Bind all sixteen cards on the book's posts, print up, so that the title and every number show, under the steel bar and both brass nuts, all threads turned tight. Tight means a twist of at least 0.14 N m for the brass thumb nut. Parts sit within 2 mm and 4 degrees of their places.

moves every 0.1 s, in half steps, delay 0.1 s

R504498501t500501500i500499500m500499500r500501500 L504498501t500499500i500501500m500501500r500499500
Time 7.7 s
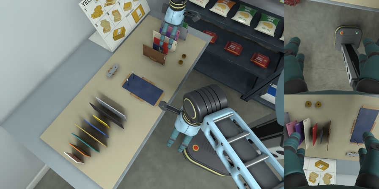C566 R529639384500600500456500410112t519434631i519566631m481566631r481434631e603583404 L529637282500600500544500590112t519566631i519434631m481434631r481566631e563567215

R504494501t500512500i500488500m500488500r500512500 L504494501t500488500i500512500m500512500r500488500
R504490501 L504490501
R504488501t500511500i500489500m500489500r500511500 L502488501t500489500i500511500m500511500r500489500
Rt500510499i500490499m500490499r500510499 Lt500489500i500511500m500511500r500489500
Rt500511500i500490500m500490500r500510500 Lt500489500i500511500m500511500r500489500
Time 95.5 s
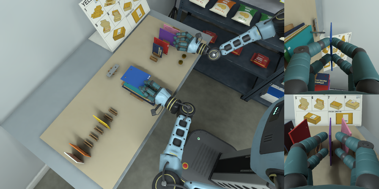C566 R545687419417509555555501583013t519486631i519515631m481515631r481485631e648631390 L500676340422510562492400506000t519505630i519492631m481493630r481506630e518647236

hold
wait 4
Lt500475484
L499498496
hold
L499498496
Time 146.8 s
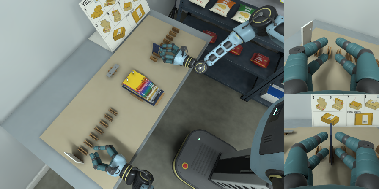C566 R525687399417509555555501583012t519486631i519514631m481514631r481486631e623629388 L448685266415509552549479585013t519515631i519485631m481485631r481514631e519624190

L426508456474508517500
L436506491484504510500
R502500501 L457502510
hold
hold
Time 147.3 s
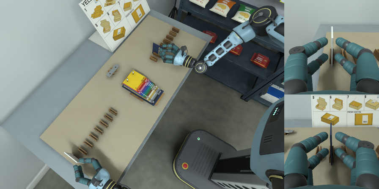C566 R525687399417509555555500583012t519486631i519514631m481514631r481486631e623629388 L433687257417509556556500583013t519515631i519485631m481485631r481514631e517624192

hold
hold
hold
hold
hold
hold
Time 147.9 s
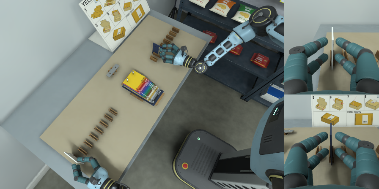C566 R525687399417509555555500583012t519486631i519514631m481514631r481486631e623629388 L432687257417509555555500583013t519515631i519485631m481485631r481514631e517624193

L504498501
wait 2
L501498502t500496500i500505500m500505500r500495500
L501498504
Lr500495500
Lt500496500i500505500m500505500r500495500
Lt500496500i500505500m500505500r500495500
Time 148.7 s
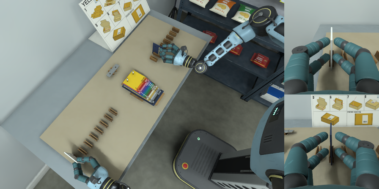C566 R525687399417509555555500583012t519486631i519514631m481514631r481486631e623629388 L432687258417509555555500583005t519511631i519490631m481490631r481510631e517625194

Li500505500m500505500r500495500
L502492499t500501500i500501499m500501499r500498499
L502484501t500491495i500516491m500516491r500483491
L502462501t500481489i500529481m500530480r500470480
L504438501t500475484i500536472m500537471r500462470
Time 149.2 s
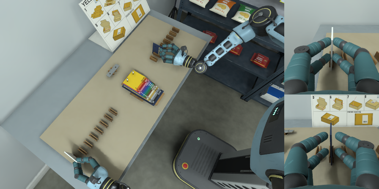C566 R525687399417509555555500583012t519486631i519514631m481514631r481486631e623629388 L432686258417509555555500583000t519508630i519493630m481493631r481507631e517624193

L504408501m500536472
L506386502
L514378517507500496500t500477486
L526386537516500488500
L546422569528498477500
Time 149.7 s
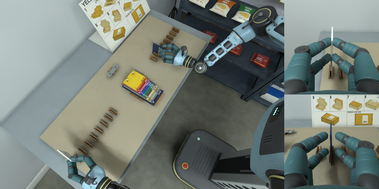C566 R525687399417509555555500583012t519486631i519514631m481514631r481486631e623629388 L433668259417509555555498584000t519507629i519494630m481494630r481506631e521618185

L563462595539498470500
L575492611547496464500e471500539
L579506616549496463500e462502555
L581510619550496461500e459506565
L583512620550496461500e462518568
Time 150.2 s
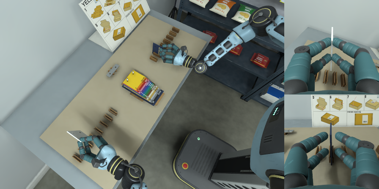C566 R525687399417509555555500583012t519486631i519514631m481514631r481486631e622629388 L445662278418512556549465580000t519507629i519494630m481494630r481506631e520616186

L583514620550496459500e462520576
L583514620550494459500e465530586
L583514620550494459500e469530589
L583514620550494459500
L583514620550496459500
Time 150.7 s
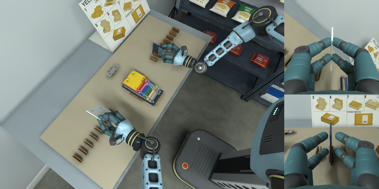C566 R525687399417509555555501583012t519486631i519514631m481514631r481486631e623629388 L460664301419515557531429563000t519507629i519494630m481494630r481506631e512620201

L583512620550496459500
L581512619550494459500
L581512619550494459500
L581514617550494459500
L582516615548496460500e519552608
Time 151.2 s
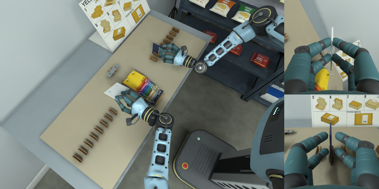C566 R525687399417509555555501583012t519486631i519514631m481514631r481486631e623629388 L475667325421517559506406535000t519507629i519494630m481494630r481506631e510629220

L576526607542496467500
L569538596533498475500
L554550575522498484500
L542554555
L524540530
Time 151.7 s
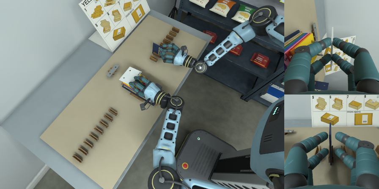C566 R525687399417509555555501583012t519486631i519514631m481514631r481486631e623629388 L489674345423517561487401511000t519507629i519494630m481494630r481506631e515639239

L513522512
hold
L502502499
hold
hold
L499504498499504498500
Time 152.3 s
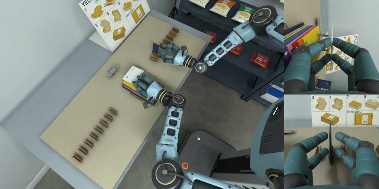C566 R525687399417509555555501583012t519486631i519514631m481514631r481486631e623629388 L491678348423517562486401510000t519507629i519494630m481494630r481506631e518643244

L494510498497506495500
L494514498496504493500
L496516499495502490500
L499516498495500490500t500478487r500463470
L501516498494500492500
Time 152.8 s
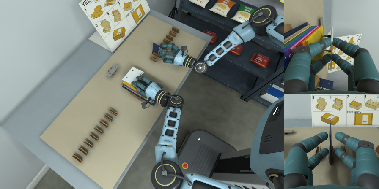C566 R525687399417509555555501583012t519486631i519514631m481514631r481486631e623629388 L490681348425522563482402513000t519507629i519494630m481494630r481506631e518642243

L501512498495500494500
hold
hold
L501500498
hold
hold
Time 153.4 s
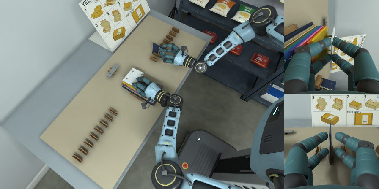C566 R525687399417509555555501583012t519486631i519514631m481514631r481486631e623629388 L490683348426525562479403515000t519507629i519494630m481493630r481506630e518642243

hold
hold
L499500498
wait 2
R499498498t500505500i500496500m500495500r500504500 Lt500483491i500528481m500529480r500470479
L499498498t500494498i500510495m500511495r500489495
Lt500501500i500499500m500499500r500501500
Rt500505500i500496500m500495500r500504500 Lt500503500i500497500m500497500r500503500
Rt500505500i500496500m500495500r500504500 L496496501498492501500t500504500i500497500m500497500r500504500
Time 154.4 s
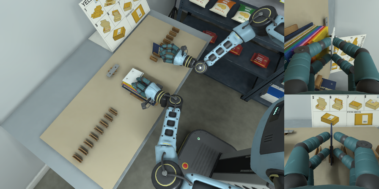C566 R525687399417509555555501583004t519490631i519511631m481510631r481489631e622629388 L490683348426526562479403515000t519508630i519493630m481492631r481507631e518642243

R501496498t500505500i500496500 L495494503498486501500
R501492498t500504498i500493497m500493497r500506497 L502492501498480501500
R501484498t500514492i500478488m500478487r500521488 L510494495498478501500t500499500i500497500m500498500r500503500
R501462498t500523484i500466475m500466474r500533476 L520496489498476501500t500499500
R501438496t500525483i500463472m500463471r500535473e513464512 L526498483499476502500
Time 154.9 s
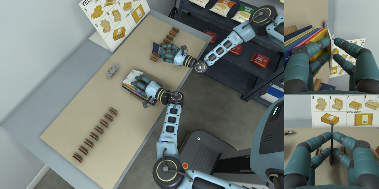C566 R525686399417509555555501583000t519494631i519509631m481507631r481492630e623628388 L490682348421526555479403514006t519512630i519490630m481489631r481511631e519643246

R501408498t500524484m500464472 L531498480500476500500
R499388496499500502500 L530496478501476498500t500501500m500499500r500501500
R493380489491502508500r500534474 L525488472501478490500e507502511
R486388477479502513500 L520480462501482477500t500502501i500499500m500499500r500501500
R472424460461504524500 L508464446500488458500t500502501m500499500
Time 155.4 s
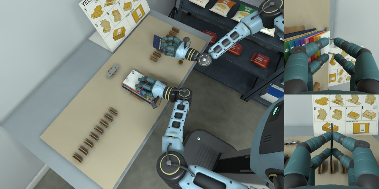C566 R525670399417509555556502583000t519495630i519508630m481506630r481493630e628620391 L495682345413527542475404511008t519511630i519487630m481487631r481513631e522646250

R463464445447506530500 L498450432500494439500t500502501i500498500m500499500r500501500
R455496436436506537500 L489440419502496425500
R452510433431506540500 L487436412508494419500t500502500m500499500
R452516433429506541500 L490444403515482423500
R454518431429508541500 L494458396523468432500t500501500
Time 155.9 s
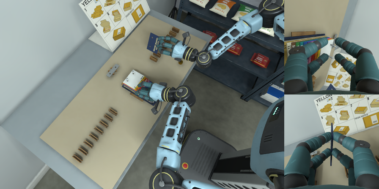C566 R518662390417512555554540574000t519495630i519508630m481506630r481493630e624620391 L495674332427558537440420508012t519514631i519486630m481486631r481514631e516641237

R454518431429508539500 L496474390528452442500
R454518431429508539500 L495486388530440451500
R454516433429506539500e453544469 L493494387531434455500
R454516433429506541500e456542468 L493498387530430457500
R454516433429506541500 L495500386530430457500
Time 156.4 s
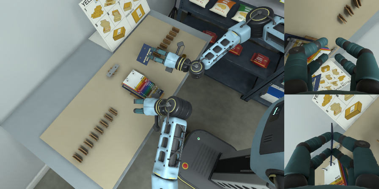C566 R508666377416516552541581541000t519495630i519508630m481506630r481493630e615629386 L494669311445577532417451474013t519515631i519485630m481485631r481514631e514641219

R454520431431508540500 L495500386530430457500
R454530431437506535500 L495500388530432457500
R456544432448506528500 L495500394527434458500
R462554440465502519500 L497500407524442463500
R471556451 L498498424520454470500
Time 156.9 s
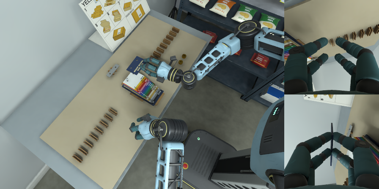C566 R499670364414517549519598498000t519495630i519508630m481506630r481493630e607639378 L493670290456586526429484431013t519515631i519485630m481485631r481514631e519640201

R483542468 L498498451512470481500
hold
hold
L502498499
L502498499500498500500
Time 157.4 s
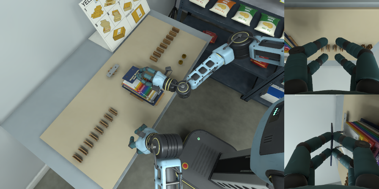C566 R494678357414518548515598490000t519495630i519508630m481506630r481493630e603644371 L493670280462589525444500417013t519515631i519485630m481485631r481514631e522636192

hold
L502498499
hold
Rt500523485i500464472
R503498503 L504498501
L505498504
R503498503
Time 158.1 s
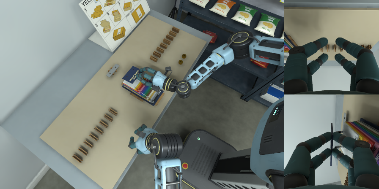C566 R494678357414518547515598491000t519495630i519508630m481506630r481493630e603644371 L493670280462589525445500416013t519515631i519485630m481485631r481514631e522636191

hold
hold
hold
R502502501498500499500
R501508498495500496500
R501510498494500492500
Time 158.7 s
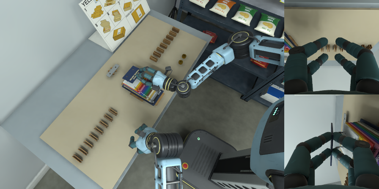C566 R494678358414518547515598490000t519495630i519508630m481506630r481493630e603644371 L493670280462589525445500417013t519515631i519485630m481485631r481514631e522637192

R501512498494500492500
R502512499494500492500
R502512501494500492500
R502508501
hold
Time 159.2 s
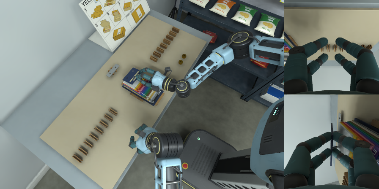C566 R494681357415525547521597486000t519495630i519508630m481506630r481493630e602644371 L493670280462589525445500417013t519515631i519485630m481485631r481514631e522637192

hold
hold
Rt500517490i500471480m500471480r500527482 Lt500507500i500493500m500493500r500507500
Rt500506497i500489495m500489495r500510495 Lt500519500i500481500m500481500r500519500
Rt500499500i500501500m500501500r500499500 Lt500530500i500470500m500470500r500530500
Rt500497500i500503500m500503500r500497500 Lt500536500i500463500m500463500r500537500
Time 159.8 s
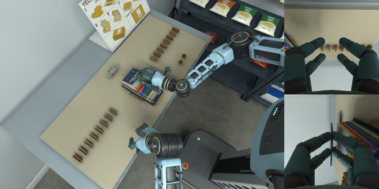C566 R494682357415526546522597486000t519494630i519508630m481507631r481492630e602644371 L493670280462589525445500416034t519526631i519476631m481476631r481524631e522637192

Rt500496500i500505500m500505500r500495500 Lt500531500i500467500m500467500r500533500
Rt500493500i500506500m500506500r500494500
Lr500512499
Rt500496501i500502501r500498501
Rr500499501
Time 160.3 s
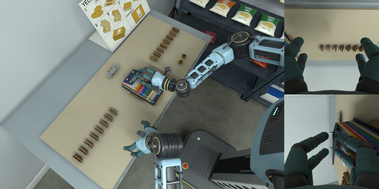C566 R494682357415526546522597486012t519486630i519515631m481514631r481486630e602644371 L493670280462589525445500416106t519562631i519439631m481439632r481561631e522637192

hold
R502498501
R499496502502506499500
R497492503503514497500
R501492498503520497500 L502498499
R509494492502524499500
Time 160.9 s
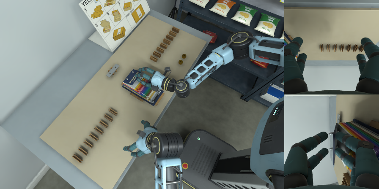C566 R494681358417526549522597486013t519486631i519515631m481514631r481485631e601644370 L493670280462589525445500416107t519562631i519438631m481438632r481562631e522637192

R517496484502524499500
R524496482502524501500i500499499
R529498480500524500500
R531496480498524499500
R536490486490520497500
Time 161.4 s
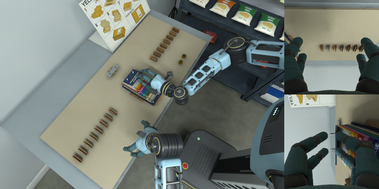C566 R497681356425526561520597484013t519486631i519514631m481515631r481485631e598646365 L493670280462589525445500416107t519562631i519438631m481438632r481562631e522636192

R541480496480516492500
R552466514459510483500e530482545
R562452530442506478500e550470568
R571440541428502476500
R578436545423504478500
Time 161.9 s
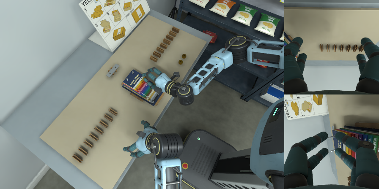C566 R505677356434542563525590465013t519486631i519514631m481515631r481485631e601645369 L493670280462589525445500417107t519562631i519438631m481438632r481562631e522636192

R588444546424516487500
R597460546428532497500
R603478546436548503500
R605490545441560507500
R607498546446566511500
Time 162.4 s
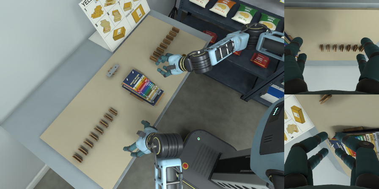C566 R522669364445573541523561424013t519486631i519514631m481515631r481485631e616641381 L493670280462589525445500417107t519562631i519438631m481438632r481562631e522636192

R607500546446570511500
R607502546448570511500
R607502546448570511500
R605502545449568509500
R602502544451566510500
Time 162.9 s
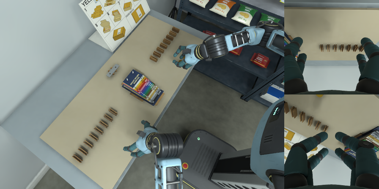C566 R542669373456583535481529406013t519486631i519514631m481515631r481485631e634642385 L493670280462589525445500417107t519562631i519438631m481438632r481562631e522636192

R589502538458556508500
R572500531466546508500
R549500519478530504500
hold
hold
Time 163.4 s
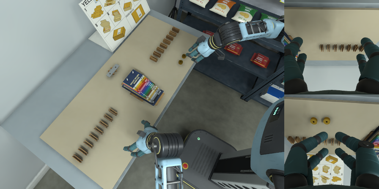C566 R559670380462589526447502415013t519486631i519514631m481515631r481485631e651637387 L493670280462589525445500417107t519562631i519438631m481438632r481562631e522636192

R504498501498504499500
hold
R502498499
hold
hold
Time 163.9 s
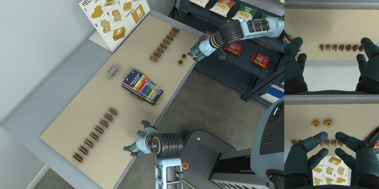C566 R560670380463590525444500417013t519486631i519514631m481515631r481485631e652636387 L493670280462589525445500417107t519562631i519438631m481438632r481562631e522636192

hold
R501500498
L501500498
R501500498
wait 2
B503500500
B511500500
B523500499
B534500498
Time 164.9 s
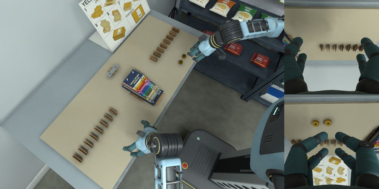C566 R559670381463589525444500417013t519486631i519514631m481515631r481485631e650637388 L492669280462589525445500416107t519562631i519438631m481438632r481562631e520636193

B544499498
L495502503 B550499498
B554499498
B554500497
B552500498
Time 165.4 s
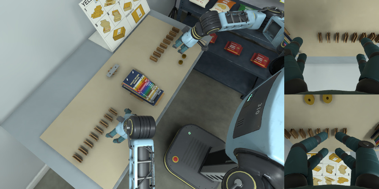C566 R540670394464590525444500417013t519486631i519514631m481515631r481485631e633637400 L473670294462589525444500417107t519562631i519438631m481438632r481562631e501637206

B546500498
B537499499
B526499499
B514500499
hold
